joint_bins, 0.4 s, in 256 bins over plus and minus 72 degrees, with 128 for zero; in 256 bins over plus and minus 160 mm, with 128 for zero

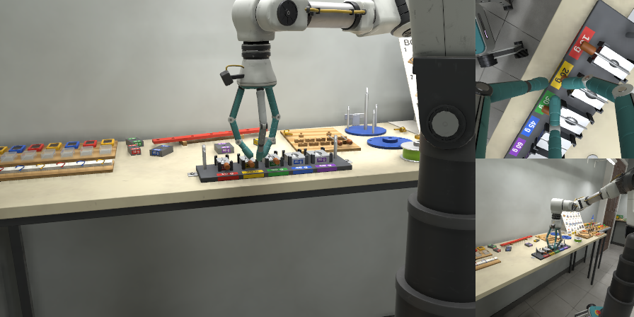R joints 54 47 -76 125 62 -92 114, 453 -153 55, 1 0 -100, 76 -65 0, 20, tips 0 -16 199, 13 9 200, -14 8 200. Torso joints 418. Base. Camera -184 696 342, 61 -75 -27, -78 -63 -3

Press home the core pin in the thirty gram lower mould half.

127 132 129 130 128 129 127 26 128 129 128 128 127 128 128 128 128 128 128 128 128
